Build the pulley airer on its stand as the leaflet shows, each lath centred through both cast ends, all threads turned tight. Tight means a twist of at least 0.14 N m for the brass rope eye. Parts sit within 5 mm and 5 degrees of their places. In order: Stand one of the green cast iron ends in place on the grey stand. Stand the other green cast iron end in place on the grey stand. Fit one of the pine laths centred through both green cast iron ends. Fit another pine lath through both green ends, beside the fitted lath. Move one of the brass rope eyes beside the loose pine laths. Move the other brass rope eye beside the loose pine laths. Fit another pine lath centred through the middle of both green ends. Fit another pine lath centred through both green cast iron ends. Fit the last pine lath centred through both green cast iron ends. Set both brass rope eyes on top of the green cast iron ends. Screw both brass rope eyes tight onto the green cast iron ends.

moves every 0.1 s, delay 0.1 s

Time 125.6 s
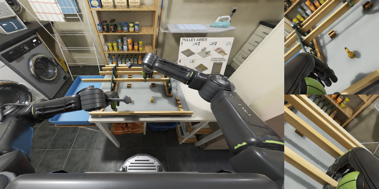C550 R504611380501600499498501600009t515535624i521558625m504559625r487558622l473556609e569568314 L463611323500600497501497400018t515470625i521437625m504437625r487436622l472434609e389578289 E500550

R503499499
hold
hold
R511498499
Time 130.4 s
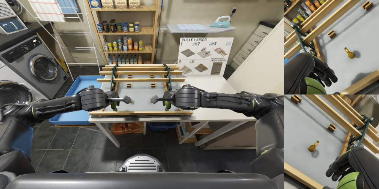C550 R531611323499600497499503600018t515531625i521564626m504563626r487564622l473566609e608570293 L463611323500600497501497400018t515470625i521437625m504437625r487436622l472434609e389578290 E500550

R500513500 L500513499
R500522499 L499522499500500501500
R500526499501500500500 L499526500
R500525499 L500525499
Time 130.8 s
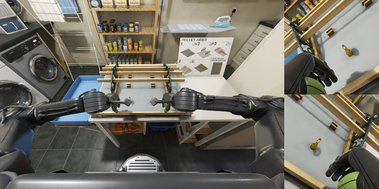C550 R530618323499600497499503600018t515531625i521564626m504563626r487564622l473566609e608574291 L463619323499600497501497400018t515470625i521437625m504437625r487436622l472434609e389582287 E500550

R500519499 L500519499
R500513499 L500512499500501500500
R500508499 L500507499
L500504499500500500500
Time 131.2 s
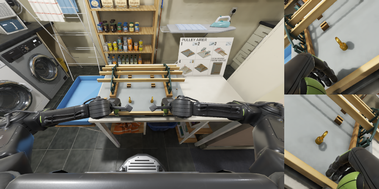C550 R530625323499600498499502600018t515531625i521564626m504563626r487564622l473566609e608578290 L463626323499600497500497400018t515470625i521437625m504437625r487436622l472434609e388585285 E500550

R500500499
hold
Rt500506500i500494500m500494500r500494500l500496500 Lt500494500i500505500m500505500r500505500l500506500
hold
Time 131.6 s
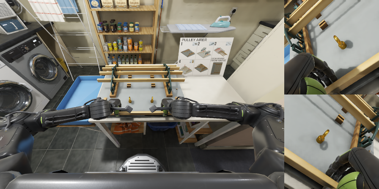C550 R530626323499600498499502600016t515532625i521563626m504562626r487562622l473565609e608578290 L463627323499600497501497400016t515469625i521438625m504438625r487437622l472435610e388585285 E500550

Rt500506500i500494500m500494500r500494500l500496500 Lt500494500i500505500m500505500r500506500l500506500
Rt500502499m500498499r500493500l500495500 Lt500499500i500504500m500501500r500506500l500506500
Rt501507498i500496499m500498499r501498499l500492500 Lt501494498i500503499m500502499
Rt501513496i499495498m500497498r501497499 Lt501488496i500504498m500502498r500502499
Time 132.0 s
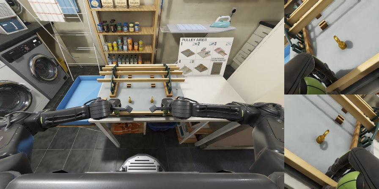C550 R530626323499600498499502600011t515533625i521558626m504558626r487557623l473558609e608578290 L463627323499600497501497400011t515467625i521442626m504441626r487443623l472444610e388585285 E500550

Rt502517494i499494497r501497499 Lt502483494i499505497m500503498r500503499
Rr500497499 Lt502485495
Ri500493498m500496499l500499500 Li499506498m500504499r501504499
Rt501515496r500496498 Lt501486496r501505498
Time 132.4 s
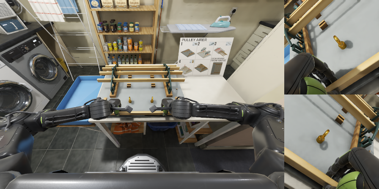C550 R530626323499600498498502600009t515535624i521558625m504558625r487558623l473555609e608578290 L463627323499600497500497400009t515465624i521441625m504441625r487442623l472444610e388585285 E500550

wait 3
L499499499
hold
hold
R500496499e499494503 L499495500
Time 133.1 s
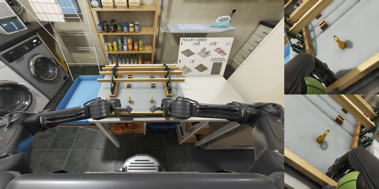C550 R530626323499600498498502600009t515534625i521558626m504558626r487557622l473554609e608578290 L463627323499600497500497400009t515465625i520442625m504441625r487442622l472444610e388585285 E500550

R501491499e500494502 L500491500
R504484499500500499500e502492501 L503485500
R509478499e506486499 L508480499500500499500
R519473501500500498500 L518477500500499498500
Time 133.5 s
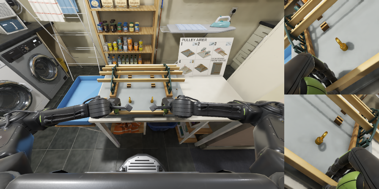C550 R531622323500600498498502600009t515534625i521558626m504558626r487557622l473554609e609574290 L464623323499600497500497400009t515465625i520442625m504442625r487442622l472445610e390584287 E500550

R531471501500500497500 L530477500500499497500
R541469502500501496500 L541478501500499497500e538499533
R547468503500501496500 L546478502500500496500
R545470507500500495500 L545480507500500495500
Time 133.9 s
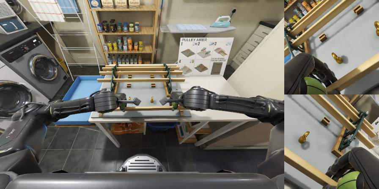C550 R543611324504600498499502600009t515534625i521558626m504558626r487557622l473554609e617566283 L476615324503600497501497400009t515465625i520442625m504442625r487442622l472444610e400584296 E500550

R539473514500500495500 L539483513500499495500e534487524
R528477527500500496500 L528487526500499496500e521482518
R518481539500500496500 L518491539500500496500e512486511
R508487548500500496500 L509495548500500496500
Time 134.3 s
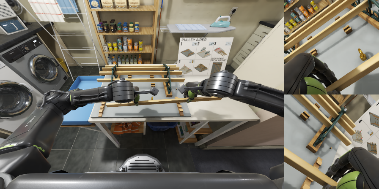C550 R560599333511599498498503600009t515534625i521558626m504558626r487558622l473554609e622558275 L493607332510599496501496400009t515465625i520442625m504442625r487442622l472445610e415578308 E500550

R503492552 L503498553
R499498551501500498500 L499502552501499498500
R497503546e481501526 L496506547501499498500
R494508535501501499500 L493509536e503506499
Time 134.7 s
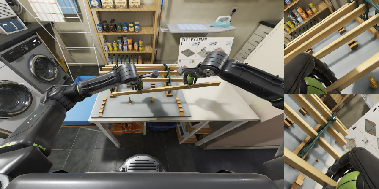C550 R562597354515599497498503600009t515534625i521558626m504558626r487558622l473554609e615559286 L496608353513599496501496400009t515465625i520442625m504442625r487442622l472445610e418577309 E500550

R493509524 L492510526
R494508512 L493509513
R496505504 L495505505
Lt500486495i500505499m500503499r501505498
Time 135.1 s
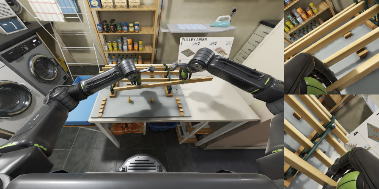C550 R560600364515599497499503600009t515534625i521558626m504558626r487558622l473554609e612560290 L494612363514599496501496400009t515465625i520442625m504442625r487442622l472445610e418579308 E500550

L498501500
R499499499
hold
L498499499
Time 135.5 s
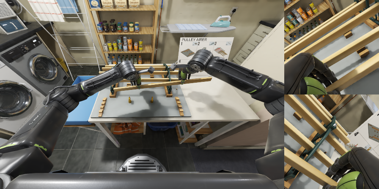C550 R560601364515599498499503600009t515534625i521558626m504558626r487558622l473554609e611560290 L493612363514599496501496400009t515465625i521442625m504441625r488442622l472445610e418579308 E500550

R496499498 L496499498
R494499498 L493499497
R492499498 L491500498
R492499499 L491500499
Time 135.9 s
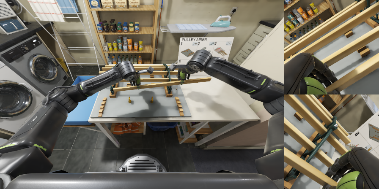C550 R558601364515599498499503600009t515534625i521558626m504558626r487558622l473554609e610561291 L492612363514599497501496400009t515465625i521442625m504441625r488442622l472445610e416579307 E500550

R493499499 L492499499
R495499499 L494499499
R495498499 L494498499
R494498499t500515494m501496498l499500500 L494498499
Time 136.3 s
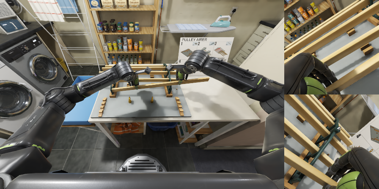C550 R556601364515599498499503600009t515534625i521558626m504558626r487558622l473554609e609561293 L489613363514599497501496400009t515465625i521442625m504441625r488442622l472445610e414580306 E500550

R493499499 L493499499
R493500498 L493500499
R496500498 L495499499
hold
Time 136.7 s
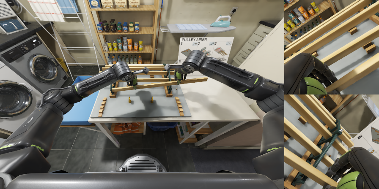C550 R553602363515599498499503600009t515534624i521557626m504558626r487557622l472554609e608561294 L487613363514599497501496400009t515465625i521442625m504441625r488442622l472445610e413580305 E500550

R500499499500500500500
hold
R499499499 L498499499t500489497i500503499m500502499r500504498
R496499499 L496499499t500496499i500501500m500501500r500501499
R494499499 L493499499t500501500i500499500m500499500r500499500l500499500
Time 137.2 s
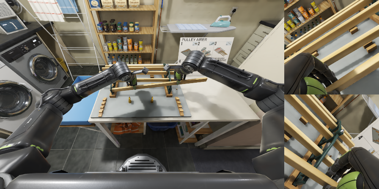C550 R553602363515599498498503600009t515534624i521557626m504558626r487557622l472554609e608561294 L486613363514599497501496400009t514466625i521442626m504441626r487442622l472445610e412580305 E500550

R493499499 L492500499t500503500i500497500m500497500r500497500l500496500
R493500499 L493498498t500505500i500495500m500495500r500495500l500494500
R493500499 L496489498t500506500i500494500m500494500r500492500l499489500
R492500499 L498478499t500504500r500495500l500491500
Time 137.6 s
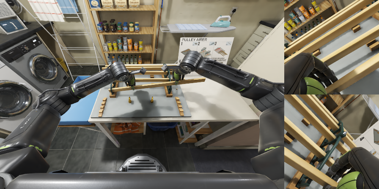C550 R550602363515599497499503600009t515534624i521557626m504558626r487557622l472554609e606562296 L484612363514599497501496400019t515471625i521437626m504436626r487436622l472438610e410579305 E500550

R485500499 L500473499
R475502499t500515496m500497499r501496498l501500500 L499474498500501500500t500503500i500496500m500496500r500497499l501495500
R461504498e475501519 L493484496501504501500t500504500i500495500m500495500r500495499l500494500e492490499
R450506498e465502524 L484495493501509502500
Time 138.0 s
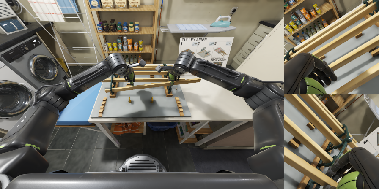C550 R540604363515599497499503600009t515534625i521557626m504558626r487557622l473554609e599563301 L482602362513599497499497400028t514474625i521432626m504431626r487432621l473429610e409575306 E500550

R444506499501500500500e458504525 L472502487502516503500
R442508498e455506523 L461503482503522504500
R442507498e453505520 L455503479503525505500
R444507498 L455503478503527505500
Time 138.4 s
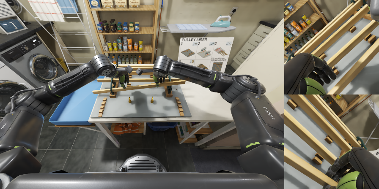C550 R516608363515599498498503600009t515534625i521557626m504558626r487557622l473554609e581564311 L468604356506600497470499405032t514476625i521430626m504429626r487429621l472427610e393573295 E500550

R448508498501500501500 L460503480503528505500
R454510498501500502500 L467503484502528504500
R472512499500500505500 L478502489501528502500
R490514499500500508500 L487502493501529501500
